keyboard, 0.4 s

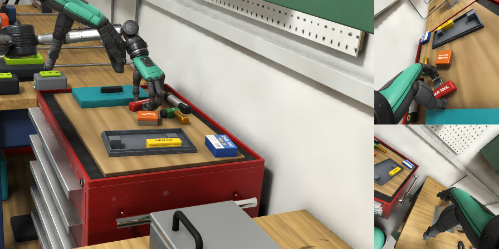R -163 253 939, 0 100 0, 96 0 28, 96, tips 15 -12 123, 21 106 124, 4 106 125, -13 107 122, -28 104 102. L -88 529 1578, 0 100 0, -68 0 74, 65, tips 15 -6 124, 24 -86 126, 6 -87 125, -10 -40 66, -21 -39 60. Base. Camera 570, 3 35 94, 100 -8 0

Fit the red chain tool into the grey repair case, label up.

L> f1 x25 thumb 0 -3 0 index 0 5 0 middle 0 4 0
